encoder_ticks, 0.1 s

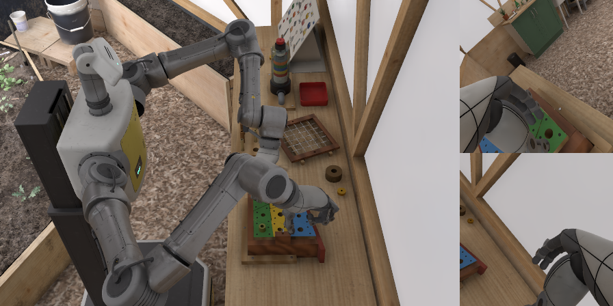R joints 65 85 -32 111 93 -80 24, 612 -383 342, 0 1 -100, 94 34 0, 66, tips 12 10 134, 25 92 135, 7 92 135, -11 43 71. L joints 95 41 -85 114 111 -41 -24, 503 -81 119, 0 -2 -100, 29 96 -2, 30, tips 15 -27 134, 25 -74 135, 7 -74 135, -11 -43 71. Torso joints 647. Base. Camera 517 -1117 1268, -7 73 -69, 100 3 -7
2787,3019,1689,3309,3103,1135,2325,66,12,10,134,25,92,135,7,92,135,-11,43,71,3128,2519,1082,3349,3310,1582,1774,30,15,-27,134,25,-74,135,7,-74,135,-11,-43,71,647,0,0,2048

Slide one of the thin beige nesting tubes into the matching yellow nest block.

2789,3019,1689,3307,3103,1134,2324,66,12,10,134,25,92,135,7,92,135,-11,44,71,3140,2636,1025,3452,3239,1641,1893,31,15,-27,134,25,-74,135,7,-74,135,-11,-43,71,645,0,0,2048
